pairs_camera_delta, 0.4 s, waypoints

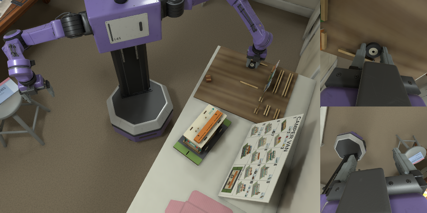R -539 -47 1269, 3 49 87, -96 25 -11, 94. L 519 -237 1583, 3 49 87, -97 -18 13, 39. Base. Camera 1298, -3 -49 -87

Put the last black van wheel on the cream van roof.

R: position x=+0 y=+0 z=+0 | L: position x=-21 y=+5 z=-43 rotation rx=-0.1 ry=-2.1 rz=-3.9 grip=-10 | base forward=+0 left=+0 turn_left=+0.0
